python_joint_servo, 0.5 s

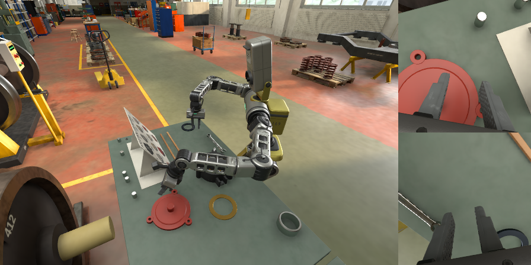R joints 101 2 -89 82 -79 92 -13, 409 69 124, 0 0 -100, 100 7 0, 28. L joints 116 86 -112 85 -90 64 2, 477 553 109, 50 3 -87, 6 -100 0, 40. Torso joints 355. Base. Camera 238 1043 774, 12 -81 -58, -99 -15 0
right.servo_j([1.765, 0.032, -1.561, 1.435, -1.383, 1.614, -0.233])
right.gripper.move(0.028)
left.servo_j([2.021, 1.508, -1.951, 1.486, -1.572, 1.120, 0.041])
left.gripper.move(0.040)
torso.move(0.355)
base.move(0.000, 0.000, 0.000)

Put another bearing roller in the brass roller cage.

left.servo_j([1.889, 1.149, -2.081, 1.084, -1.362, 0.902, 0.025])
